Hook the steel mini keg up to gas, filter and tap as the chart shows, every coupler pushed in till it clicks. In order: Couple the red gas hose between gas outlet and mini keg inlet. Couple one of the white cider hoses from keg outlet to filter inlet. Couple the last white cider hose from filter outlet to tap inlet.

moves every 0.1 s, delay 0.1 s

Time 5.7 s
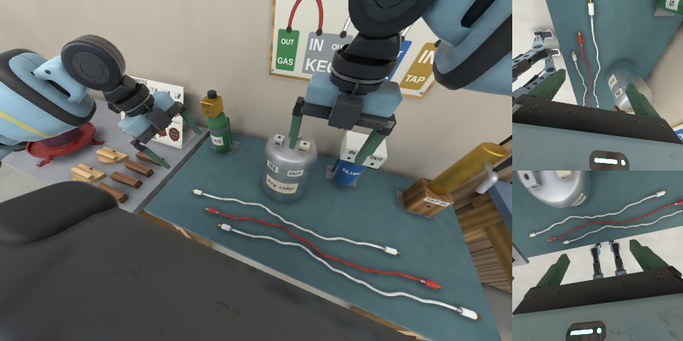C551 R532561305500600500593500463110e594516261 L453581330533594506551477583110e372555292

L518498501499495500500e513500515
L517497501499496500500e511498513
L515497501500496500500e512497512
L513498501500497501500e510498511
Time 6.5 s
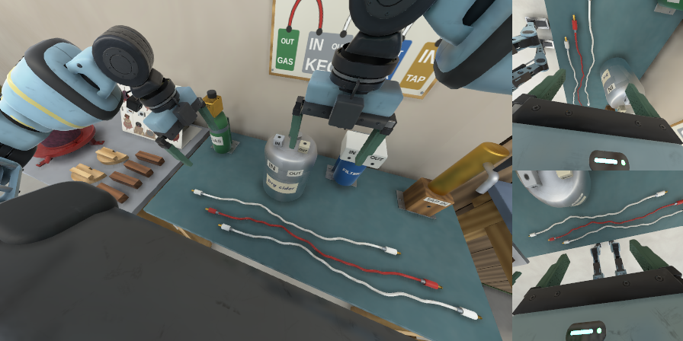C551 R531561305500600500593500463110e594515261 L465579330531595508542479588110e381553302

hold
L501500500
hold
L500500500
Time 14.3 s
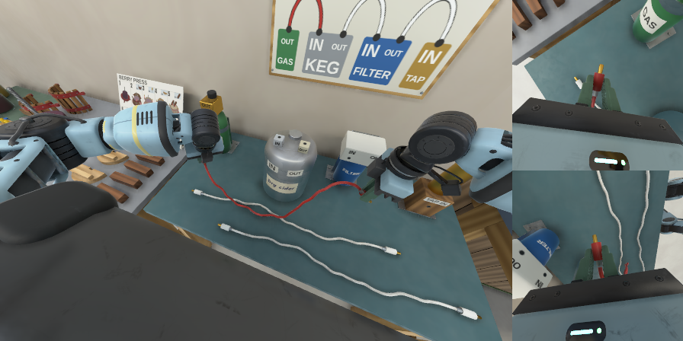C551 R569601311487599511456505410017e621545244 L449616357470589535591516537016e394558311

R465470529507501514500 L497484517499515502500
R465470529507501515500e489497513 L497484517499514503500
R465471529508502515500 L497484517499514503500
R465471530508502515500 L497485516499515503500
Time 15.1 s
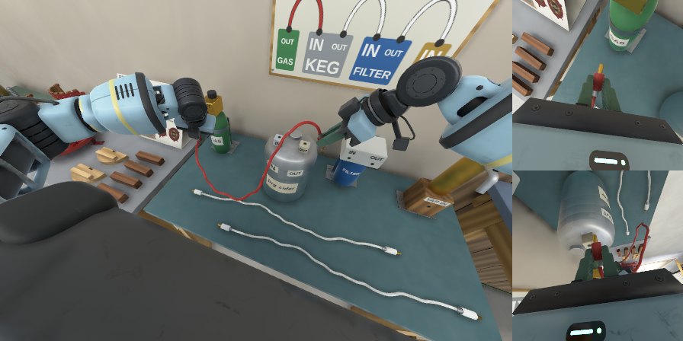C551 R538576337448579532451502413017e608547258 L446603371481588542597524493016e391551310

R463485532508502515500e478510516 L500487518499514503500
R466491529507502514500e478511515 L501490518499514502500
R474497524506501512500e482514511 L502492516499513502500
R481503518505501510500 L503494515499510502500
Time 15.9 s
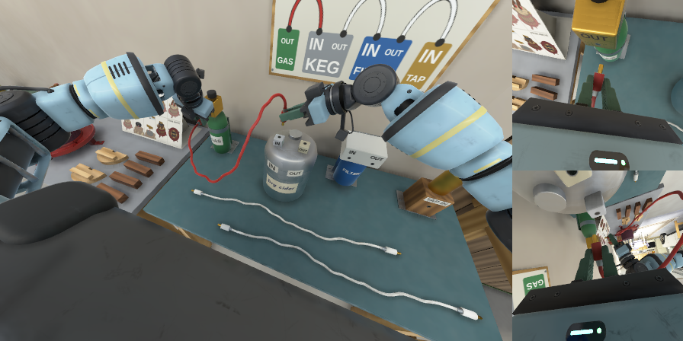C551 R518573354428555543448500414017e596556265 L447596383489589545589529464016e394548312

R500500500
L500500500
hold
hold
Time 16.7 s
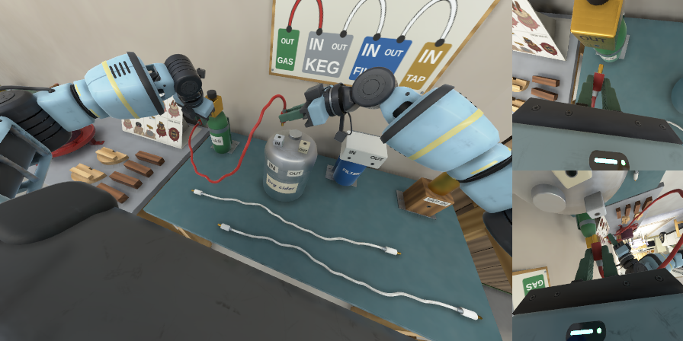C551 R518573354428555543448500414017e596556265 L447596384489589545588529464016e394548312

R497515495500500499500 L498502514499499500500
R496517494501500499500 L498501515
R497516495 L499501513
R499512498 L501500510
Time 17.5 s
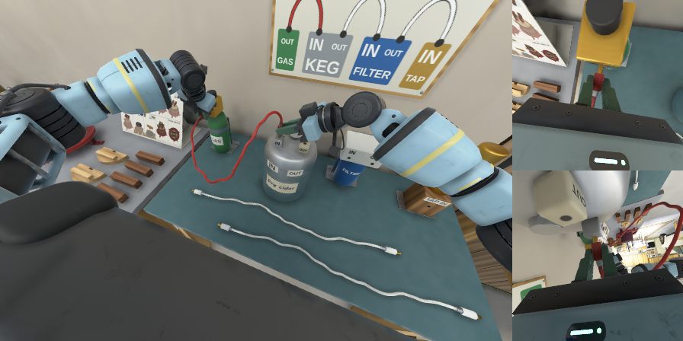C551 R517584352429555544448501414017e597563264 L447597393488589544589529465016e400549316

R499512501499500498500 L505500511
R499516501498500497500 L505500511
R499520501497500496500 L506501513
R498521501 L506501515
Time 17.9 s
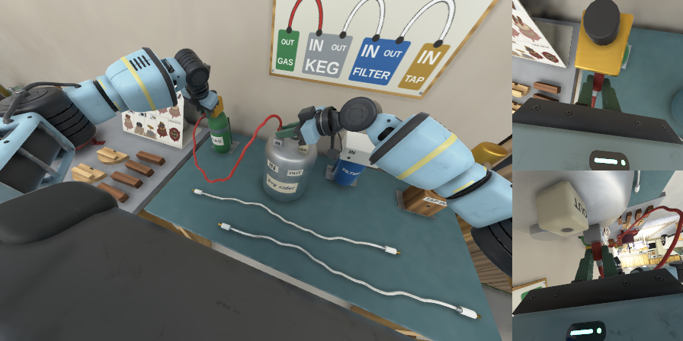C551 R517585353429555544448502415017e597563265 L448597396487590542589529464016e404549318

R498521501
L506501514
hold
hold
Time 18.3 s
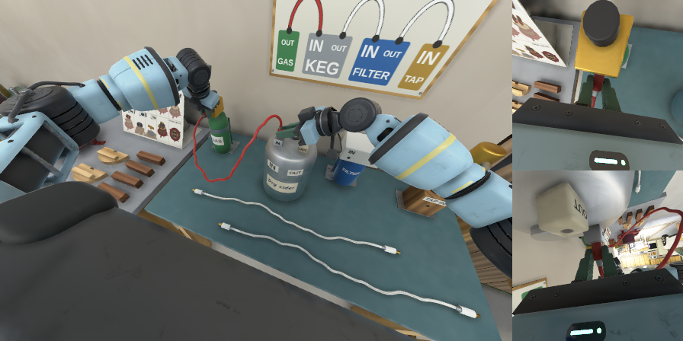C551 R517585353430555545448503415017e597563265 L448597397487590541589530464016e405549319

R499516501496499498500e498498501 L504501510
R499510501497499499500 L502500506
R499504500498499499500 L501500502
R500499500500499500500 L499500499
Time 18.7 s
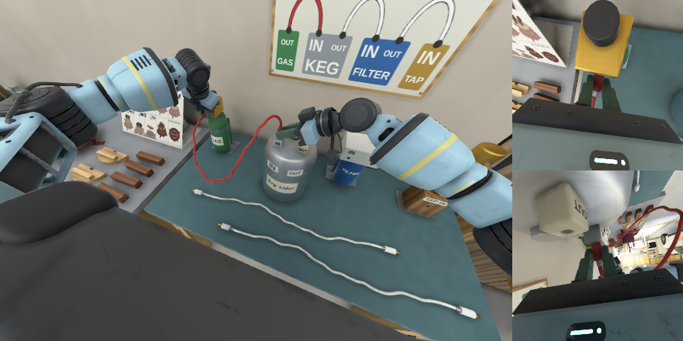C551 R516585352429555544448501415017e597563264 L448597395487590542589529465016e403549317

R500497500 L499500498
hold
hold
R500497500500500500517 L499500498501501500517
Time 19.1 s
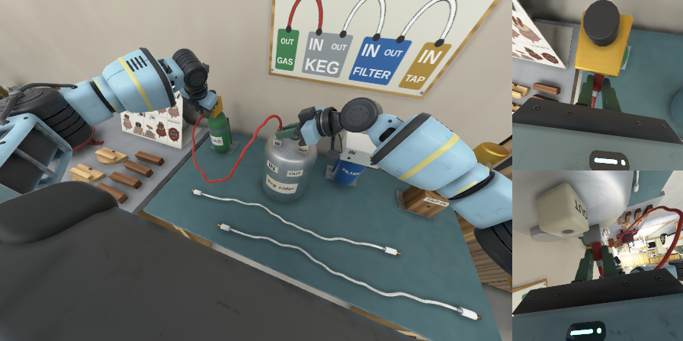C551 R516585351429555544448501415017e597563263 L448597395488589544589529464016e401549316

hold
hold
L500501500500500500500
hold
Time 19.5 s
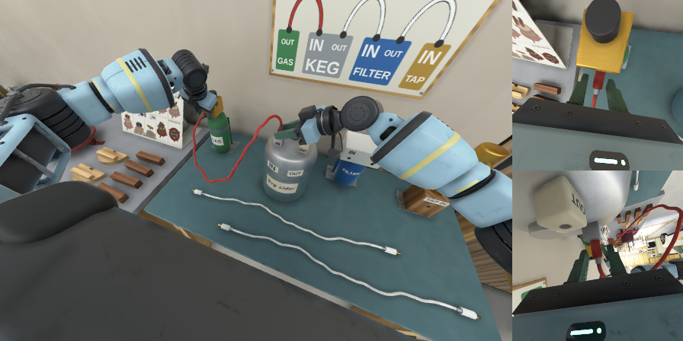C551 R516585352429555544448501415034e598562264 L447597394488589544589529464033e401550316

hold
hold
R504498497500500499500 L501495497
R510495494 L501490494499501501500
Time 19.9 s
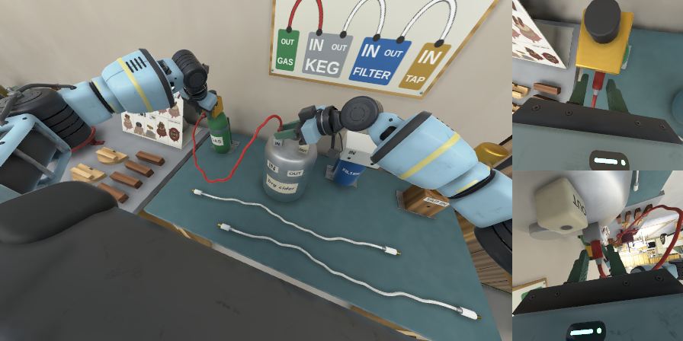C551 R517584351429555544448501414034e598562263 L448597394488589544589529464033e401549315

R518492488499500496500 L501484488498504502500
R525491483498499493500 L500482482497507503500
R532493477497499490500 L498482477495510504500e488488494
R537498473495499487500e526479483 L497484473493513505500
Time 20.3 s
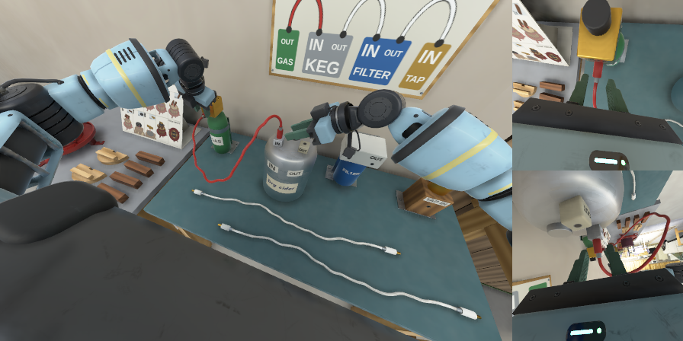C551 R527581344434563542449504414034e606557258 L448589387489590541583531454033e397545314

R538505471494498485500e524481481 L495490469492515507500
R538511470494498484500e521484481 L493496467492515507500
R537520471494499484500e518489482 L491504467492515507500
R536525472494499484500e516493483 L490509467492516507500
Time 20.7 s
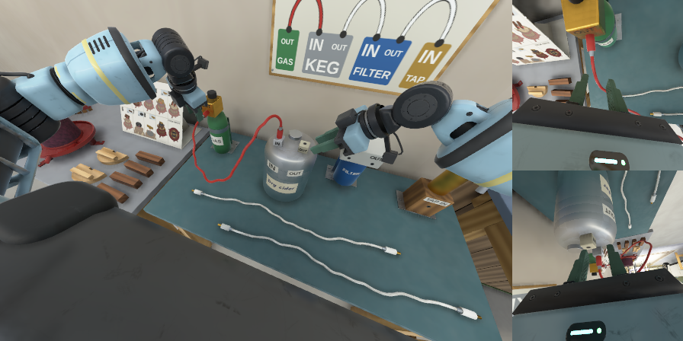C551 R544585332450579535452508413034e616550250 L445587373488594533568532434033e391543310

R535530473493499484500e513496485 L489513468492516507500
R533531474493499485500e511498487 L489517468492515507500
R533532475493499485500e510498487 L488519469492516507500
R532534476493499485500 L488522469492516507500
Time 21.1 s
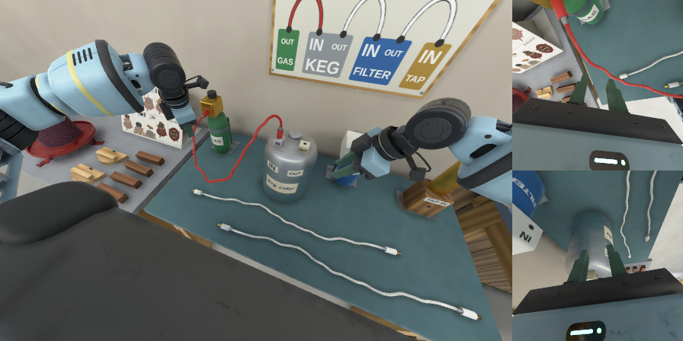C551 R558598320469591526455510411034e621549244 L441593359486596525546529416033e384544305

R532533476492499485500 L488524469493515507500
R531534475492498485500 L488526470493515507500
R533533476492498485500 L488528471493516507500
R533533475491499485500 L489531471492516507500
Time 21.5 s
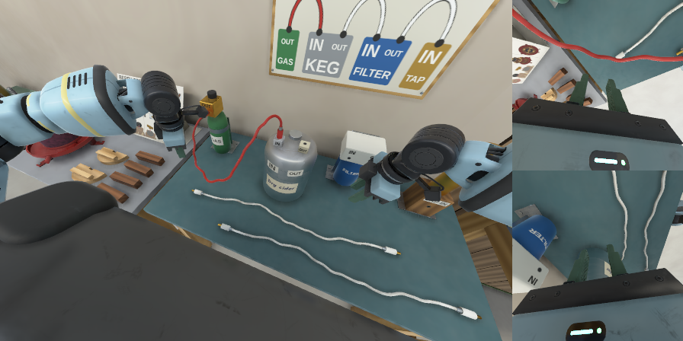C551 R572613310490598515460510409034e624551240 L435604346481596519522523405033e378547300

R533531475491499485500e503501495 L493534474493515507500
R533531475491498485500e503501496 L498537478493515507500
R534529476491498485500e502504496 L506538485493515507500
R534529475491498486500e502506496 L513539493493515508500
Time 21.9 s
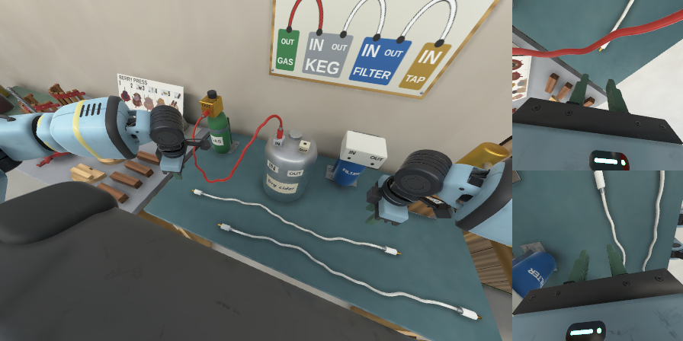C551 R587626298512599502464506407034e625552238 L435620336474596514497513401033e379552301

R533527477492498486500 L519538503494515508500
R532529478492498487500 L521538509494515507500
R527524482493498489500 L519532512495512506500e531511520
R520520487494499491500 L513527510496509505500e526508515
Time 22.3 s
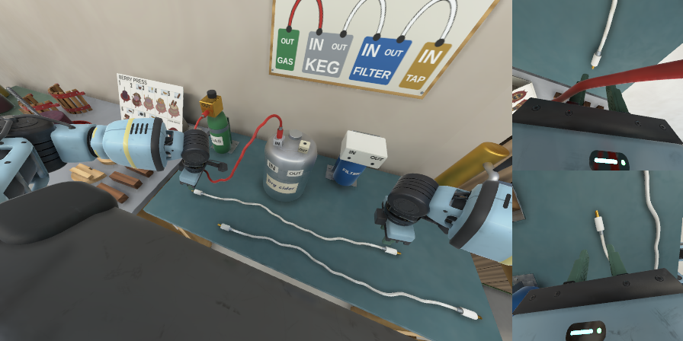C551 R600638289530595491467502405034e626555236 L442636338466594511476503403033e393558310

R512514492496499494500 L507518507498506503500e515508507
R506509496 L502512503499503501500e506506502
R502504498499500499500
L500501500500501500500
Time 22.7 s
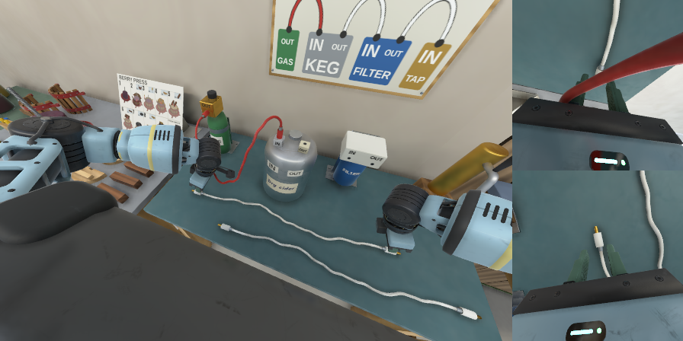C551 R604642287535593488468500405034e625557237 L444642341464593511470500405033e397561312

L500500500
hold
hold
hold
R502506499 L498505499
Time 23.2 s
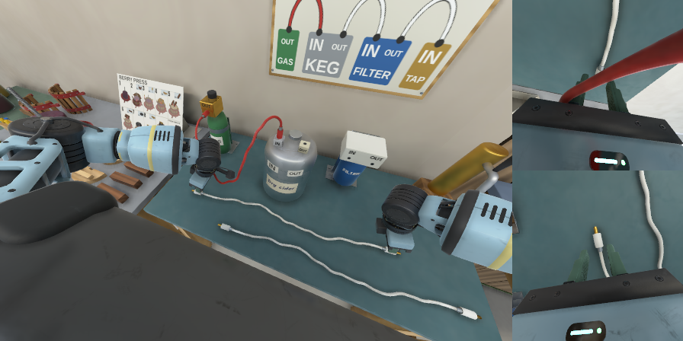C551 R604642287535593488468500405034e625557237 L444642341464593512469500405033e397561312

R505512498501500500500 L495511499
R507516497 L493517499500501500500
R507517497 L492519500
R506517498 L492519500
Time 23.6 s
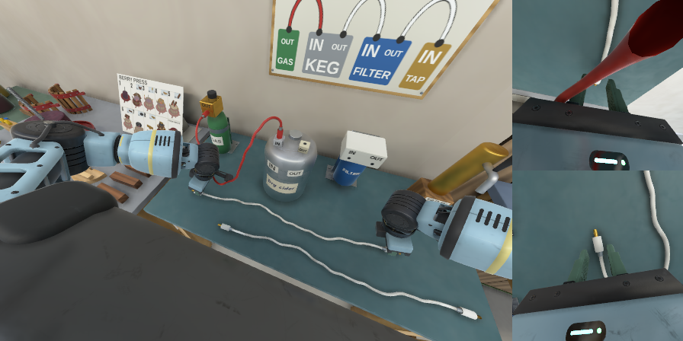C551 R606648286535593488468500405034e625560236 L441648340465593512468500405033e396563311

R506515498 L494516501
R505511499 L496512501
R503508499e499501501 L497508501
R501504500 L499504501
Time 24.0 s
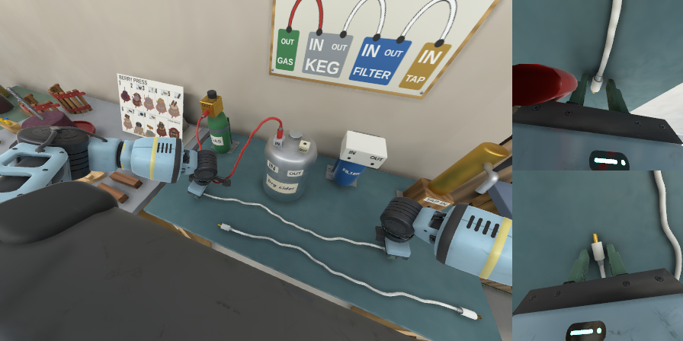C551 R608654285535593488468500405034e624563236 L439654341464593512468500405033e396566310

hold
hold
R500502500500500500466 L500501500500500500466
hold
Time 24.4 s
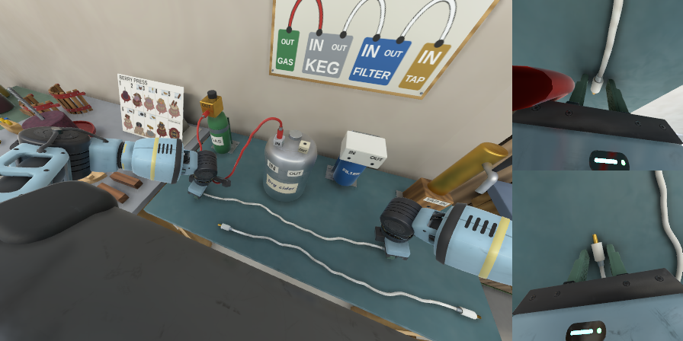C551 R608654285535593488468500405034e624562236 L439654341464593512468500405024e396566311

hold
hold
hold
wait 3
R501498501500499500500 L499496499501499500500
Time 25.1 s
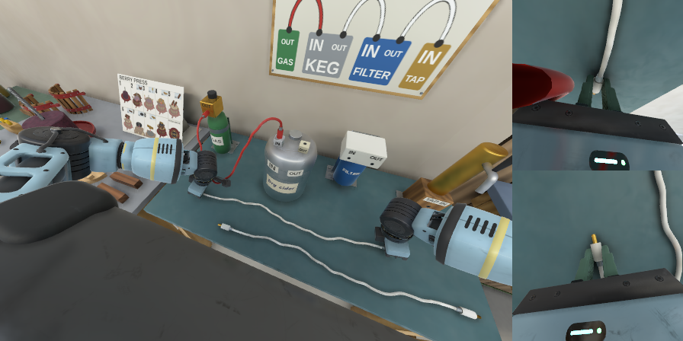C551 R608654285535593488468500405017e624563236 L439654341465593512468500405016e396566311

R500493502500498500500 L498492495502498499500
R497486504501497500500 L497488487504497498500
R494481507501495500500 L494487478506495497500
R490478511501492500500 L493489468509492495500
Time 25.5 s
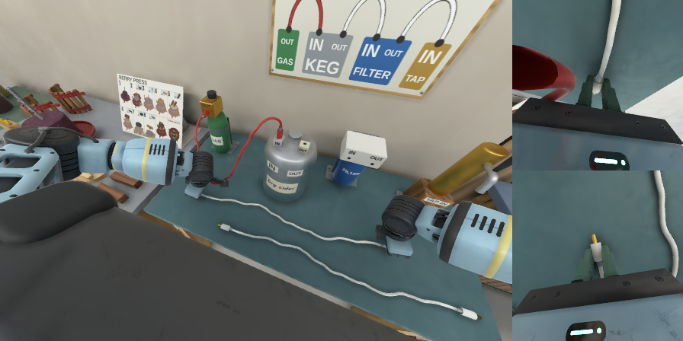C551 R607649287536593491473501404017e625560236 L438649335467593516473507404016e390564307

R486478516501490501500 L494491461510490494500
R484481518501488501500e495488512 L501491461511489493500
R484483520501488501500 L511488465512489492500e493501494
R483485519501488501500 L522483473512490492500
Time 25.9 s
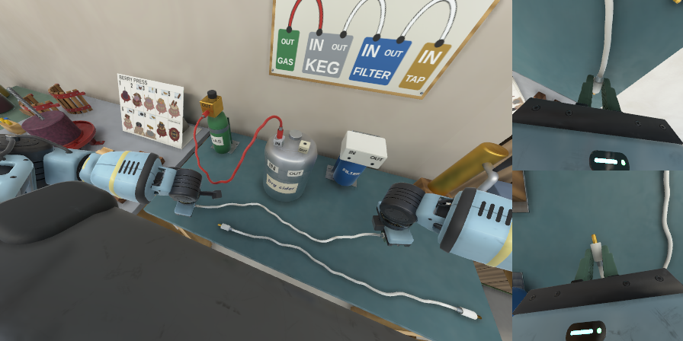C551 R601640294536593498489502401017e624555240 L439644319474593527490525404016e383564302

R484485519501488501500 L531477481512491491500
R485486518501488501500 L537474488511491491500
R486486517501488501500 L541473493511491490500
R486487515502488501500 L541474499512491489500
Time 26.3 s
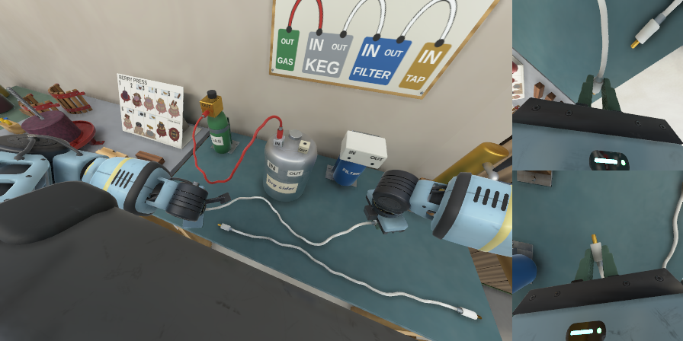C551 R594633302534594506508504400017e621552244 L454633313482590540508542409016e392567307

R487487515502488501500 L541474501512492489500e534507518
R487488515502488501500 L542473502511492488500e537505518
R488488514501488501500 L541473504510492488500
R489489513501488501500 L541473505510493488500
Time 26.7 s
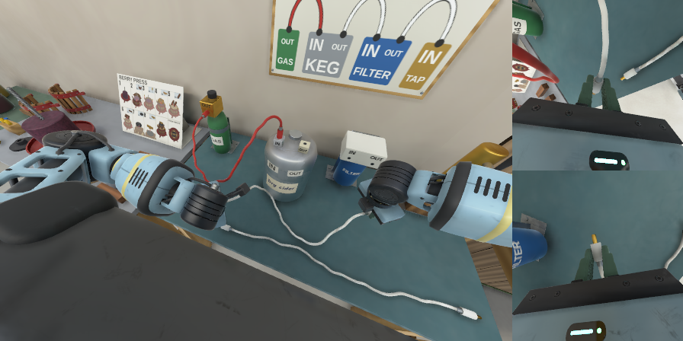C551 R588628308531594514526506404017e619550246 L472622314491584553527553420016e407570314

R489488513502488501500 L541473505510493487500e539491516
R489490511502488501500 L540474505509494486500e539475518
R489489511502488500500e497491504 L538474506509494486500e538468516
R488490511502488501500 L537475506508494486500e537466512
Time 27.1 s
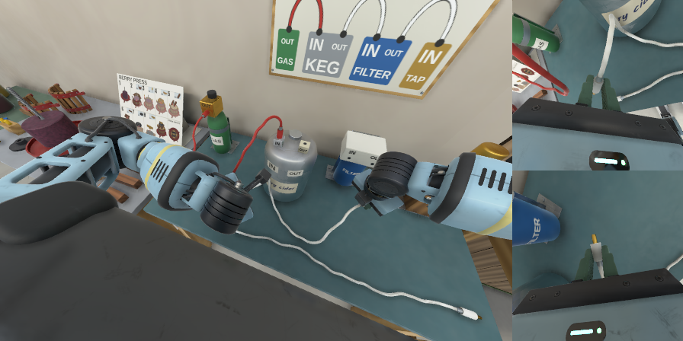C551 R584623314527594522543509410017e618547247 L490610317502577564546556431016e424562321

R488489511501488501500 L537474507508494485500e536463509
R490491510501488501500 L536474508507494485500e533466505
R490490510502488501500 L536474509507494485500e530467503
R489489510502488501500 L534474510506493484500e526472500
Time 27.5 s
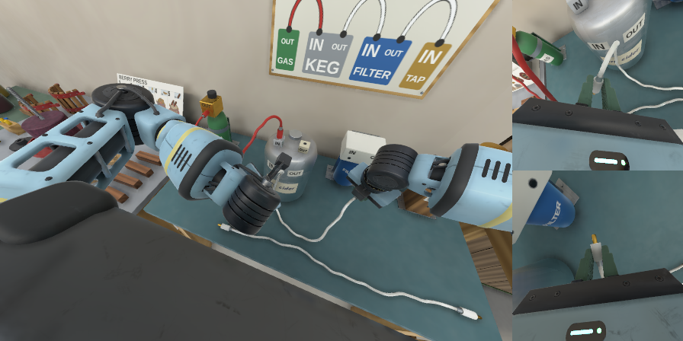C551 R579619318521594529558512420017e618545248 L506599320511567573564551443016e439547324

R489490509501488500500 L532474510506493484500e521484499
R489491509502488500500 L531474512505494484500e515494499
R489491509502488501500 L530475514505494484500e513497499
R490490509502488501500 L527474516505494484500
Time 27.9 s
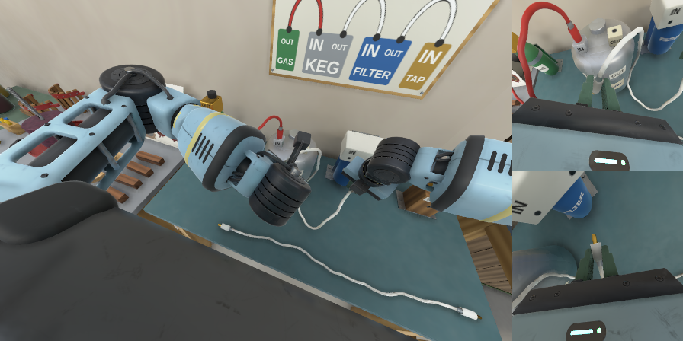C551 R574615322514593534572514432017e617543249 L520588326518558580581538454016e447543323

R491491509501488501500 L524474518505493484500
R490491510501488501500 L521474521505493484500
R491491511502488501500 L519476523504493484500
R493492512502488500500 L517479525504493484500e504498499
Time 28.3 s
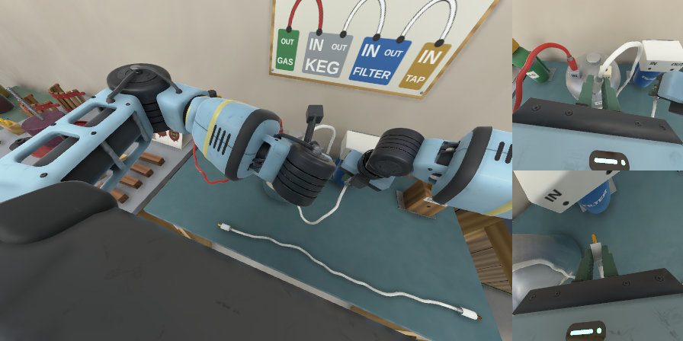C551 R570611327507592538583516446017e616542250 L529577335521547585592520466016e450542323

R495494512501489500500 L515483525504493485500e505499499
R498495512501490501500 L511489520503494487500e503502500
R500497512501492501500 L508496515502495490500
R501497510502494500500 L505500510502497493500
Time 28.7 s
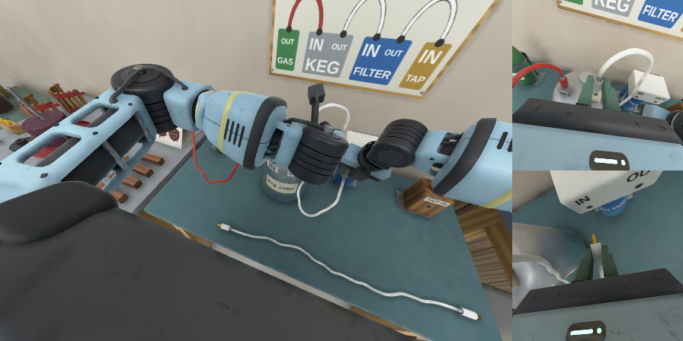C551 R569608332500591540590518460017e616542250 L534572344521539590597503476016e452543322

R501499506501496500500 L503504505501498496500
L501504502500499498500
L500501500
R500500500
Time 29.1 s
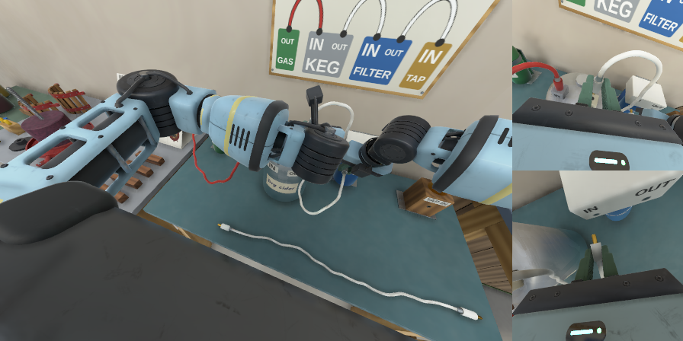C551 R569608334499591541591518463017e615542251 L535573345521538590597500477016e452544322

hold
hold
hold
R504501503 L501505501
R509501507 L501511502
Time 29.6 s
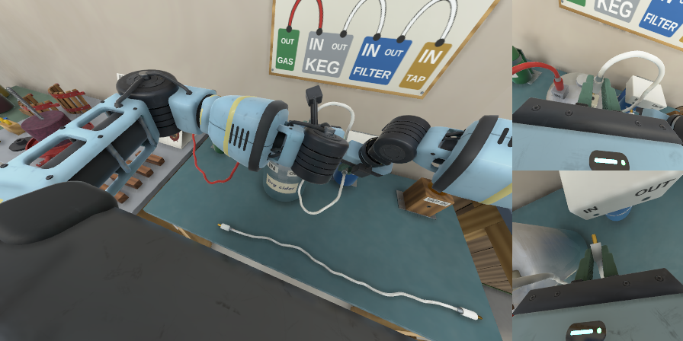C551 R569608334499591541591518463017e615542251 L535573345521538590597500477016e452545322

R511502511500499500500e498499502 L502515503501500499500
R510501512 L501515502
R507500511 L501512501
R505500509 L500510500
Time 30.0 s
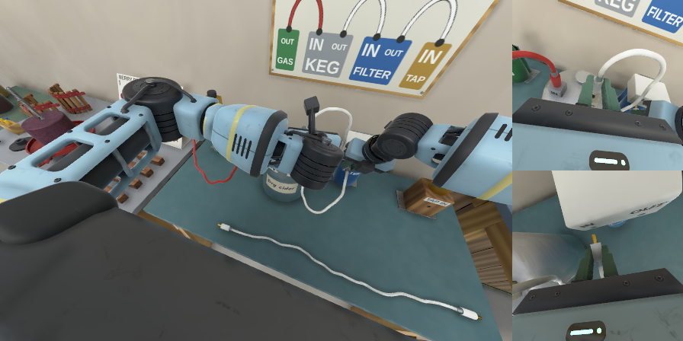C551 R574609338499591541591518464017e614542252 L535579346521537591597499477016e453549322

R503500506 L500507500
R502500504 L500505500
hold
R500500502
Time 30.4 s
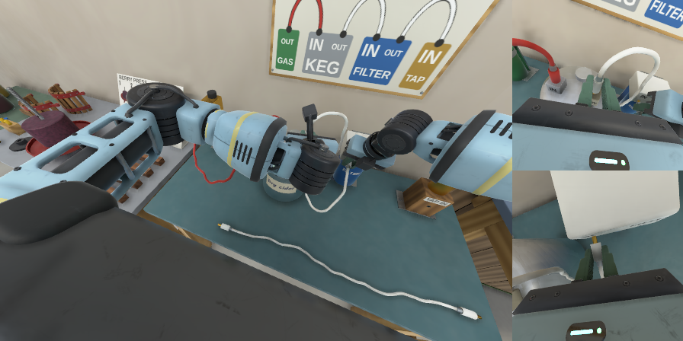C551 R575609341499591541591518464017e614543253 L535582346521537591597500477016e453550322

L500500501
hold
hold
R500500502 L500502501
R501500504 L500505501
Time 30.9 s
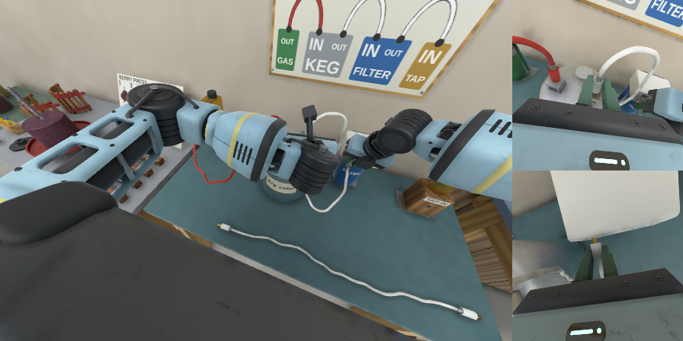C551 R575609341499591541591518463017e613543253 L535582346521537590597499477016e453550322

R502500506 L500508501499500500500e501500500
R503500508 L501510501498500500500
R503500509 L501510501498500501500
R504500511 L501514502497500501500
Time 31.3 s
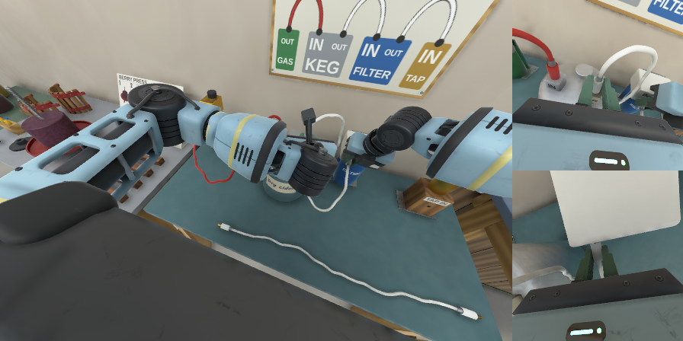C551 R576609343499592540591517463017e612544255 L536584347521537591597499478016e453551323

R505500512 L501517502
R505500514 L501518502495501502500
L501518502
hold
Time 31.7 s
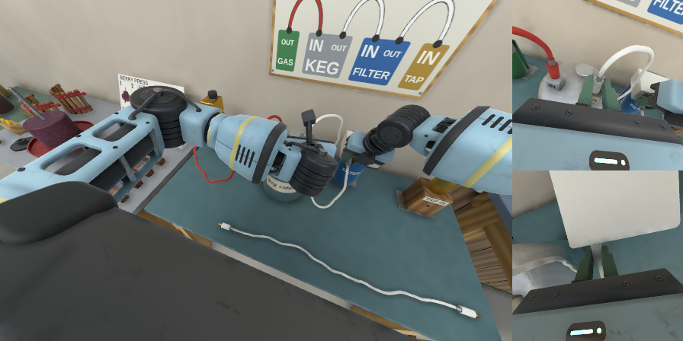C551 R576609345498592539591517463017e612544257 L536584348521536591597499478016e454552324

hold
R503500509 L501513502496501501500
R502500506 L501508501497501501500
R500500502 L500503500498500501500
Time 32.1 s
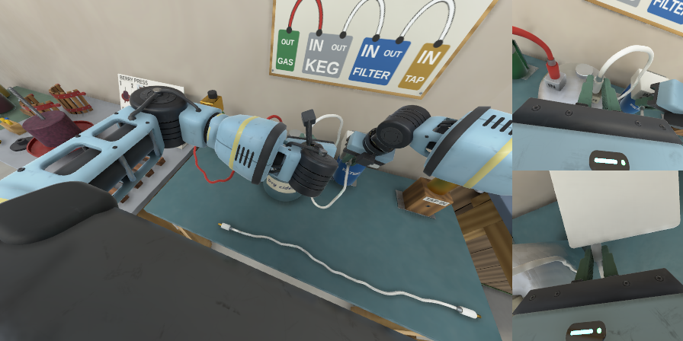C551 R576609344499592540591517463017e612544255 L536584347521537591597500477016e453551323

R499500498 L500498500500500500500
R499500498 L500497500
hold
hold
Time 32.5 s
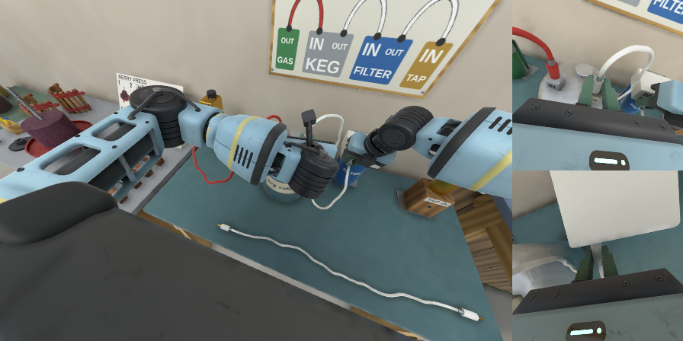C551 R576609342499591541591518463017e613543253 L535584346521537591597500477016e453551322

R499500498501500500517 L500497500500500500517
hold
hold
hold
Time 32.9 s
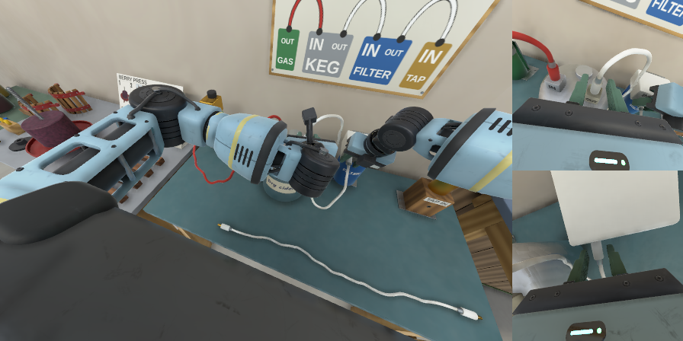C551 R576608342499591541591518463034e613544253 L535583346521536591597500477033e453551322

hold
R500501500
hold
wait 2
R500496498e500494499 L499499496500501500500e500496500
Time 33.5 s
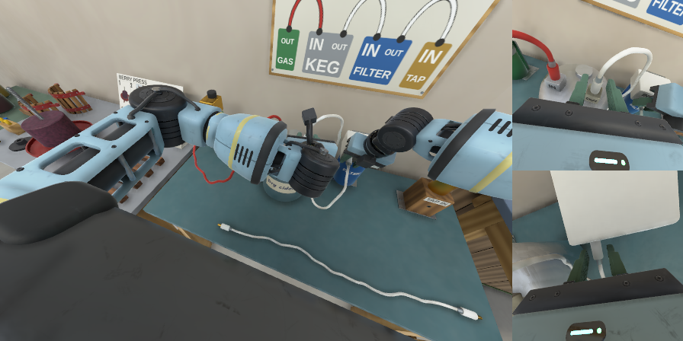C551 R576609342499591541591518464034e613544253 L535583346521537591597500477033e453551322

R501492495 L497497490500501501500e500494500
R503485491500503500500 L494496483499503503500
R506483485499505500500 L492498478497505506500
R511481480499508499500 L490500477496507509500
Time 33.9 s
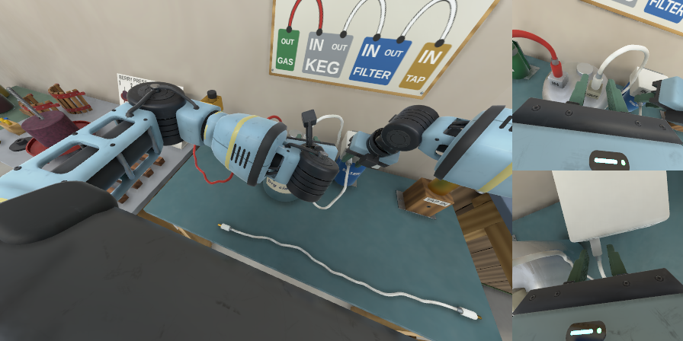C551 R576604339500591541590518461034e616540250 L534583341523539589597502474033e452549322

R516484475498510499500 L488504477495509512500e490491502
R521490472498512500500 L486509480494511513500e486491502
R524495471498513500500 L484513482493511513500e484494502
R525503470498514499500 L484516484493511514500
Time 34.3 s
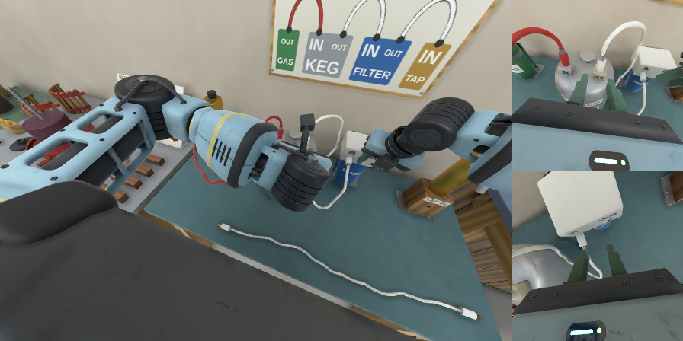C551 R584599329507592539583517447034e622536241 L528585331528550582590516460033e446546324

R524505470498514499500 L484516486494511514500
R524509469498514500500e513501478 L483518486493511514500
R522511470498513500500e512501478 L483519486493511514500
R521514470498513499500e511503479 L483519487493511513500
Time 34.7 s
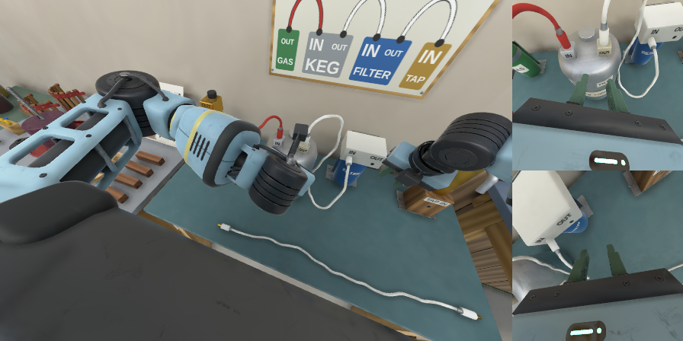C551 R595601315515593534570514430034e628536231 L521592325529564571577528443033e439545324

R520515469498514499500 L483519487493511513500
R519517469497514499500 L483521487493511514500
R518516471498513499500 L483519487494511514500e491495499
R517518470498514500500 L483520487493510514500
